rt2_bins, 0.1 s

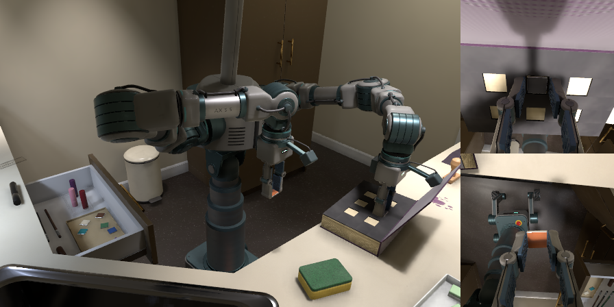R 382 -204 290, -1 0 -100, 0 -100 0, 25. L 567 20 217, 0 0 -100, 2 -100 0, 31. Base. Camera 812 -763 743, -64 62 -46, 70 72 0

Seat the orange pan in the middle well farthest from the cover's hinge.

0 128 128 128 128 128 128 214 127 128 129 128 128 128 149 128 128 128
